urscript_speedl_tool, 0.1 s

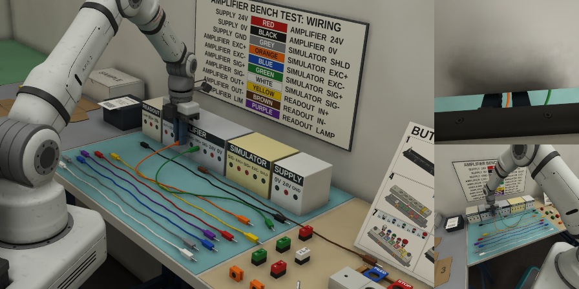R -81 642 1515, 0 100 0, 67 0 -74, 11. Base. Camera 700, 2 40 92, 100 -4 0

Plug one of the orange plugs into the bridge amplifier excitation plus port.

speedl(in_tool([0.000, 0.000, 0.000, 0.00, 0.00, 0.00]), a=5)
rq_move(255)
set_base([0.000, 0.000, 0.00])
